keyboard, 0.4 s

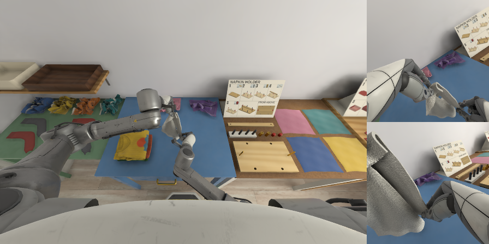R -9 694 393, -46 68 57, 77 -1 64, 0, tips 17 41 136, 18 57 136, 7 48 68, -11 47 60. L -63 515 432, 17 98 0, -12 2 -99, 0, tips 17 -42 134, 19 -59 135, 7 -48 68, -11 -47 60. Base. Head 0 54. Camera 1577, 0 81 59, 100 0 0

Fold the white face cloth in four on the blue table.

R> d28 r9 w3 k4 q7 l4 L> d1 f5 i2 e11
